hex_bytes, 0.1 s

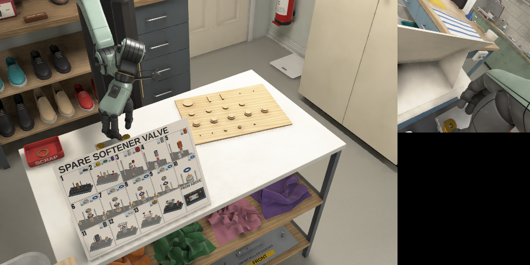R -265 859 994, 0 100 0, -51 0 -86, 38, tips 20 27 149, 31 84 149, 8 85 150, -14 48 79. Base. Camera 1042, -1 66 75, 100 1 0

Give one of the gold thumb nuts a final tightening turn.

7E48337FC8037FC721AAB800800800800800800800800800800800800800800800
